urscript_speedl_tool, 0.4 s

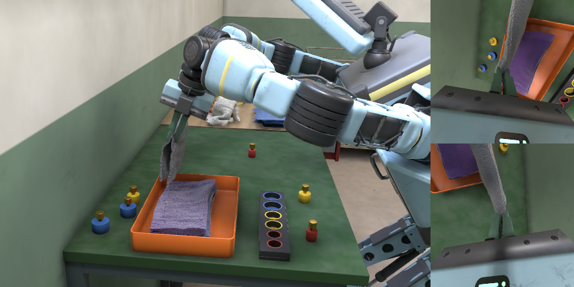R -72 324 1179, -35 94 -5, -94 -34 8, 4. L -90 324 961, -33 94 9, 94 34 -8, 4. Base. Camera 530, 1 33 94, 100 -2 0

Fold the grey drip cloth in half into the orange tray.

speedl(in_tool([0.000, 0.000, 0.000, 0.00, 0.00, 0.00]), a=5) # right
rq_move(255) # right
speedl(in_tool([0.000, 0.000, 0.000, 0.00, 0.00, 0.00]), a=5) # left
rq_move(255) # left
set_base([-0.006, 0.154, 0.000])
